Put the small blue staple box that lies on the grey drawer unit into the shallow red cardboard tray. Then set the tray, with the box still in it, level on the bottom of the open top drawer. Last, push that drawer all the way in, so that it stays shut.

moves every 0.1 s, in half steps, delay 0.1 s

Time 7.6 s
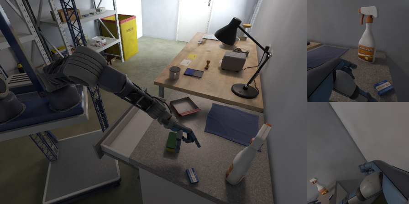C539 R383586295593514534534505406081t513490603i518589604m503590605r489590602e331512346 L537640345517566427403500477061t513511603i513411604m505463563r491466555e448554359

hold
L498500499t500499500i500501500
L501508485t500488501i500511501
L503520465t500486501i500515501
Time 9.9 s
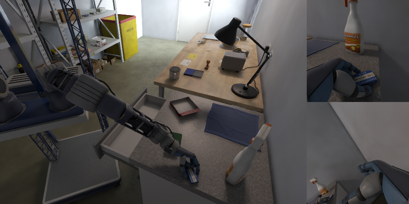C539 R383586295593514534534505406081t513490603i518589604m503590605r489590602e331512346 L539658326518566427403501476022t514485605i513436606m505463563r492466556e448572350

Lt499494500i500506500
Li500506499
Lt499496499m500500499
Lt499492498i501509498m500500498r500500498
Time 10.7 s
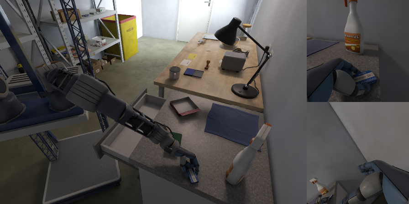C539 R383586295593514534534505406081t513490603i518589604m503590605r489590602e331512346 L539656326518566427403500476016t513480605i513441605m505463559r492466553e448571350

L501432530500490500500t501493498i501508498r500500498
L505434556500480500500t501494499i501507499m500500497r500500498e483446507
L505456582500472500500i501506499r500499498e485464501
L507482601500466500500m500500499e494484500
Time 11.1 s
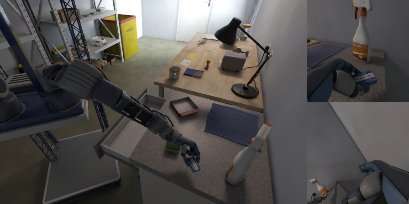C539 R383586295593514534534505406081t513490603i518589604m503590605r489590602e331512346 L540645334525566429406500467017t513481605i513441605m505463556r492466551e446561352

L507496608500464500500e500498500
L508500608500462500500
L508500608500462500500
L508500608500462500500
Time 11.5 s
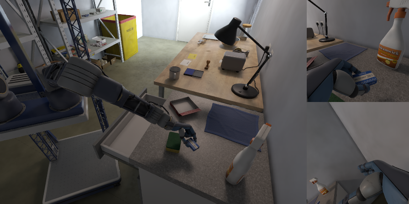C539 R383586295593514534534505406081t513490603i518589604m503590605r489590602e331512346 L543644357543566438418500443017t513481605i513441605m505463555r492465550e445559353

L507500608500462500500e508516501
L507500606501462498500e510518501
L509500606501462498500e515518507
L509500606500462500500e516518509
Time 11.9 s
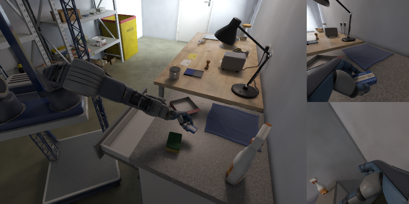C539 R383586295593514534534505406081t513490603i518589604m503590605r489590602e331512346 L545644381559566453437500422017t513481605i513441605m505463555r492465550e447561354

L509500606500462500500e519520513
L509498606500462500500e520520515
L509500606500462500500e523524518
L510500604500464500500e525528521
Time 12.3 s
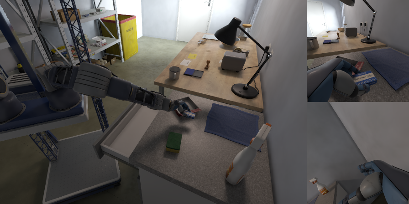C539 R383586295593514534534505406081t513490603i518589604m503590605r489590602e331512346 L548645404569566471461500408017t513481605i513441605m505463555r492465550e451565357

L509502600500470500500
L508506589500476500500
L506508571500486500500
L504508552501494498500
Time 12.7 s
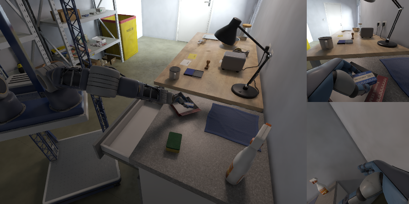C539 R383586295593514534534505406081t513490603i518589604m503590605r489590602e331512346 L550646424574566486481500402017t513481605i513441605m505463555r492465550e457570363

L501504530
hold
hold
hold
hold
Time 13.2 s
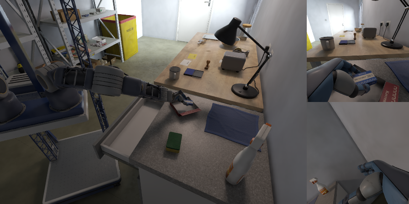C539 R383586295593514534534505406081t513490603i518589604m503590605r489590602e331512346 L551647429575565487482500402017t513481605i513441605m505463555r492465550e460571367

hold
hold
Lt502493499i500506499m500500501
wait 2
L499516502
L499534502
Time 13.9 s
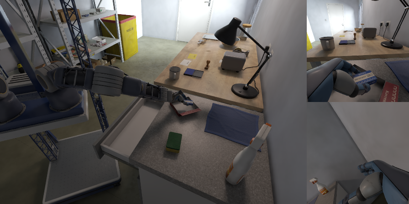C539 R383586295593514534534505406081t513490603i518589604m503590605r489590602e331512346 L551647429574565487482500402016t515481605i512440606m505463556r492465550e460572367

L500540500
L500536500
L497528501
L497518501
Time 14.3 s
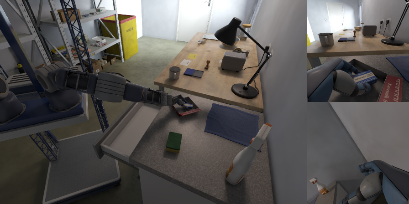C539 R383586295593514534534505406081t513490603i518589604m503590605r489590602e331512346 L551655429574565487482500402016t515481605i512440606m505463556r492465550e461579366

L497508501t499494499i501507499
Lt499493499
Lt500492498i501508498m500500499
L500502500t500490498i501509498r500499499
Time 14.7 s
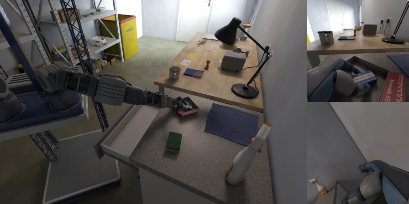C539 R383586295593514534534505406081t513490603i518589604m503590605r489590602e331512346 L551657429575565487482500402017t514481605i513441606m505463556r492465550e462581366

L500502500499500502500t500492498i500507498
Lt500498500i500502500r500500499
Lt500501500i500499500m500500501r500501501
Lt500504500i500497500
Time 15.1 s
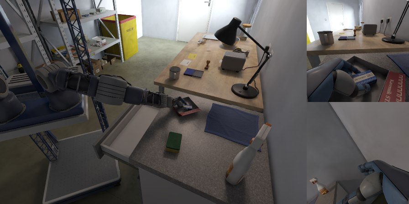C539 R383586295593514534534505406081t513490603i518589604m503590605r489590602e331512346 L551657429574566487482500402017t514482605i513441605m505463555r492465549e462581366

Lt500505500i500494500
Lt499508500i500491500m500500503r500501503
Lt498508499i499491500m500500504r500501504
Li499492500m500500505r500500504
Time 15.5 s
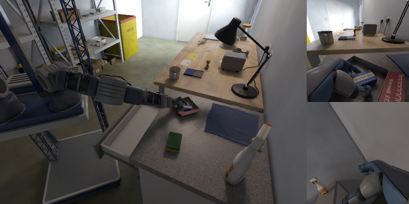C539 R383586295593514534534505406081t513490603i518589604m503590605r489590602e331512346 L551657429574566487482500402025t515487605i513435605m505463558r492466551e462581366

Lt497504499i499494500r500500503
hold
L497498503t497501500m500500501
L497484503t499496500i500502500
L497464503499498502500t499491500i500508500m500500499r500500499
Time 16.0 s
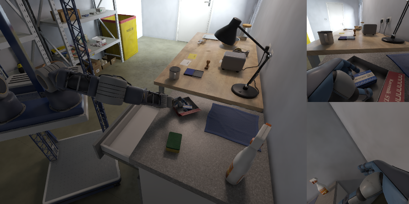C539 R383586295593514534534505406081t513490603i518589604m503590605r489590602e331512346 L551657429574566487482500402033t513491604i513429605m505463562r492466555e462581366

L495450509498496506500t501487499i501513499m500500497r500500497
L491448516494492511500t501488499i501512499
L489456520494490513500t500505500i499496500m500500502r500500502
L490466518496490513500t500509501i499492501r500500503
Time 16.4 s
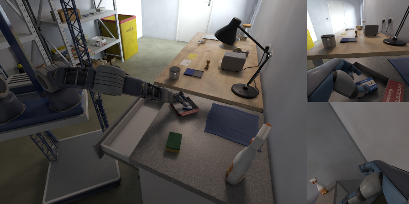C539 R383586295593514534534505406081t513490603i518589604m503590605r489590602e331512346 L550647431571569488487497401014t513479603i514442604m505463559r492466553e461566371

L494482511
hold
hold
hold
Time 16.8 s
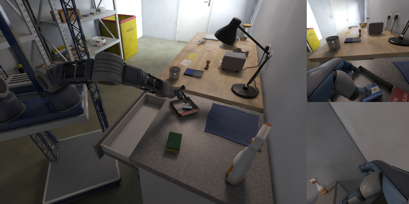C539 R383586295593514534534505406081t513490603i518589604m503590605r489590602e331512346 L549645433568572490490495401028t513489604i512433606m505463563r492466556e460563373

hold
Lt500502500i501496500m500500503r500500501
Lt500509501i502490501m499497518r500502511
Lt500516500i504482500m498478536r499492533
Lt500517499i504483498m499456537r498461544
Li502491499m499456523r498446533
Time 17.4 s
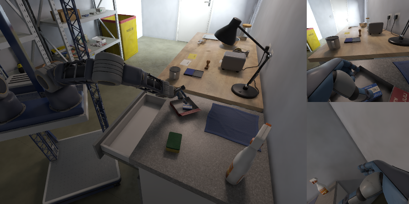C539 R383586295593514534534505406081t513490603i518589604m503590605r489590602e331512346 L549645433568572490490495401044t513497605i515422606m504460583r491468570e460563373

Lt500508499i502496499r499455513
Li501497499m500486500r500480500
Lm500492499r500491498
L497498503499498502500t500493501i500506501m500505499r500502499
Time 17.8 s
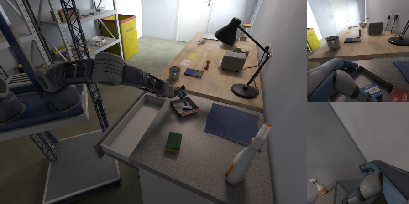C539 R383586295593514534534505406081t513490603i518589604m503590605r489590602e331512346 L549645433568572490490495401081t513511603i518411604m503414606r490415603e460563373

L492498512495492509500t500487501i500512501m500511500r500510499
L488498523492486516500t500485501i500511500m500512500r500511500
L486498529491484520500t500488500i500507499m500512500r500512500
L484498530492482523500t500488500i500508499m500512500r500512500
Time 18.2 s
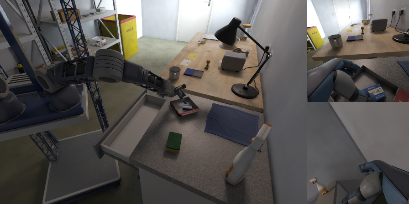C539 R383586295593514534534505406081t513490603i518589604m503590605r489590602e331512346 L547645436564576491496492400063t513499605i517423606m503423605r490422602e461561376

L484498530492482523500t500487500i500511500m500512500r500512500
L484500530491482522500t500488500i500512500m500512500r500512500e510482547
L484498530491484520500t500491500i500512500m500505500r500505500
L487496527492486518500t500497500i500505500m500505500r500505500
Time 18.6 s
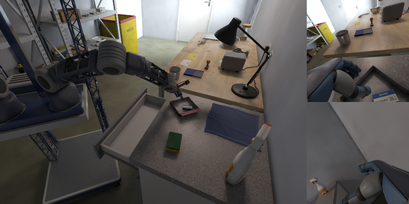C539 R383586295593514534534505406081t513490603i518589604m503590605r489590602e331512346 L544646442551586494511486402035t513484605i517434605m503438605r490437602e463557385

L491500514496492511500t500501500i500501500m500501500r500503500
Lt500496499i500502499m500503499
Lt500500499i500501500m500501500
Lt500496499i500503500m500501500
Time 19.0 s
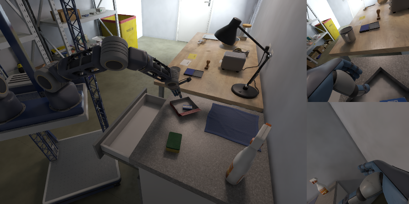C539 R383586295593514534534505406081t513490603i518589604m503590605r489590602e331512346 L542646445544590494519485403027t513480605i517440605m503442605r490441602e464556390

Lt500493499i500504500m500502500
Lt501490498i500506499m500503499
L499506502t500501501i500501500m500501500r500501500
L501522503m500499500
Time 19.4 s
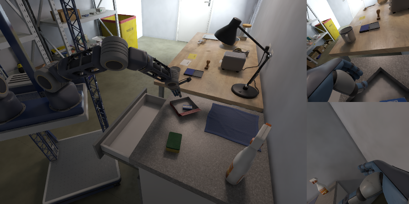C539 R383586295593514534534505406081t513490603i518589604m503590605r489590602e331512346 L542646445544589494519485403014t513472603i517446605m503445605r490442602e464556390

L501532503i500498501
L501530503
L499526502
L497524501
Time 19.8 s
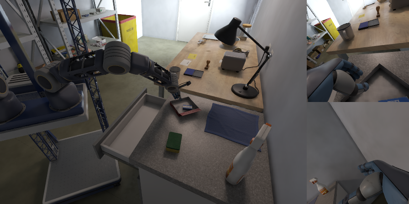C539 R383586295593514534534505406081t513490603i518589604m503590605r489590602e331512346 L542652445544589494519485403021t513477605i517444606m503443605r490443602e466560390

L497516501
L499506502
hold
hold
Lt500495500i500506500m500504501r500505500
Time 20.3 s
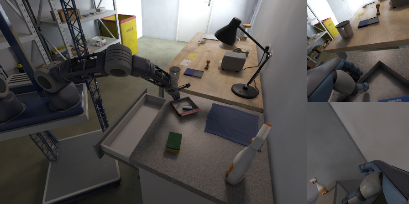C539 R383586295593514534534505406081t513490603i518589604m503590605r489590602e331512346 L542655445544590495519485403021t513477605i517444606m503443605r490443602e467563390

hold
Lt500495500i500507500m500505500r500505500
Lt500495500i500507500m500506500r500505500
Lt500495500i500507500m500506500r500505500
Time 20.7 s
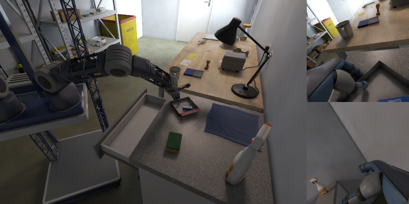C539 R383586295593514534534505406081t513490603i518589604m503590605r489590602e331512346 L542655445544589494519485403011t513472605i517450606m503448606r490449602e467563390

Lt500495500i500507499m500506500r500505500
Lt500495500m500506500r500505500
Lt500499499m500502499r500507500
Lt501490496i499507497m500502498r500507500
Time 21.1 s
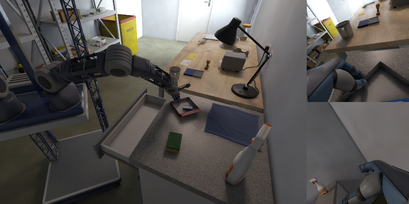C539 R383586295593514534534505406081t513490603i518589604m503590605r489590602e331512346 L542655445544589494519485403000t513469605i518456606m503456606r490456602e467563390

Lt502482492i499512495m500503497
L497496501t503476489i499515493m500505497
L497482501r501505498
L496466501500502500500t502478490
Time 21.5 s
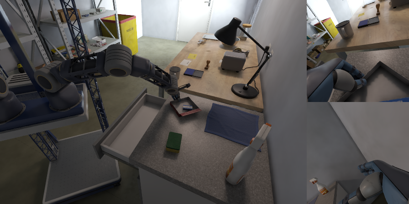C539 R383586295593514534534505406081t513490603i518589604m503590605r489590602e331512346 L542655445544590495519485403000t513467604i517457606m503457604r489459603e467563390

L482454503498508499500m501503499
L465454503498516499500i500515493
L446468505500526500500
L429486504499532502500
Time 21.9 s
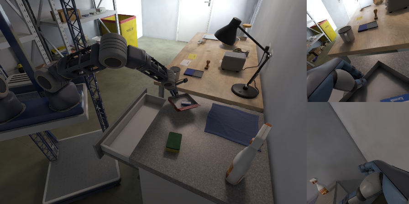C539 R383586295593514534534505406081t513490603i518589604m503590605r489590602e331512346 L537646445544589490510484402000t513467604i517456606m504458604r490461602e463554390

L420498505499536502500
L420500505500536500500
L420500505500536500500
L423500504498536499500
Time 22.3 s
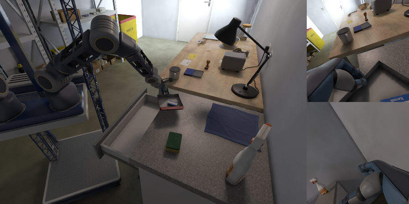C539 R383586295593514534534505406081t513490603i518589604m503590605r489590602e331512346 L521646446539590480484485402000t513467604i517457606m504458604r490461602e457541395

L423500504498536499500
L423500504500536500500e477470543
L425500505500534500500e481476538
L429500504497532501500e482480541
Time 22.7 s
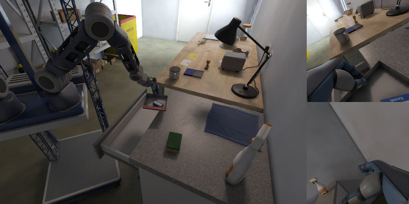C539 R383586295593514534534505406081t513490603i518589604m503590605r489590602e331512346 L504646446533590470459485410000t513467604i517457606m504458604r490461602e451532405

L442500504497528501500e486484537
L455500502500522500500e491490528
L474498502
hold
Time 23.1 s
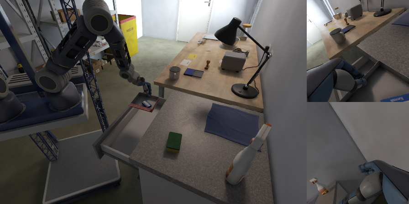C539 R383586295593514534534505406081t513490603i518589604m503590605r489590602e331512346 L493646446527590464443485419000t513467604i517457605m504458604r490461602e448529412

L499500504497500501500
hold
L499498502500500500500
hold
